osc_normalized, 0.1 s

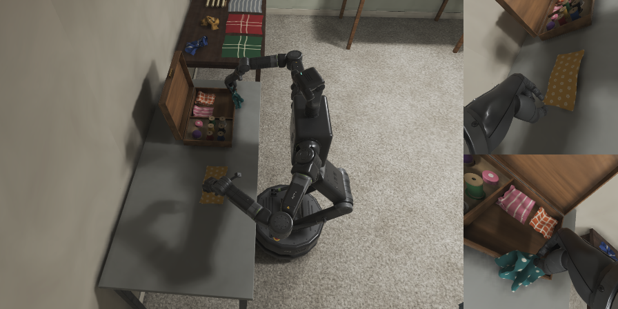R 433 -540 910, -11 1 -99, 99 -7 -11, 0, tips 16 37 125, 17 50 125, 6 45 63, -10 43 56, -22 42 51. L 459 269 931, 0 0 -100, -67 74 0, 5, tips 15 -32 124, 16 -61 125, 7 -44 74, -9 -41 66, -21 -39 60. Base. Camera 281 1130 2336, 6 -62 -78, -100 -8 -2

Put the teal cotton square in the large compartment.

[0.035, -0.001, -0.022, 0.001, 0.024, 0.000, 1.00, 0.000, 0.000, 0.000, 0.000, 0.000, 0.000, 0.000, 0.000, 0.000, 0.000, 0.000, 0.000, 0.000, 0.000, 0.000, 0.000, 0.000, 0.000, 0.000, 0.000, 0.000, 0.88, 0.000, 0.000, 0.000, 0.000, 0.000, 0.000, 0.000, 0.000, 0.000, 0.000, 0.000, 0.000, 0.000, 0.000, 0.000, 0.000, 0.000, 0.000]
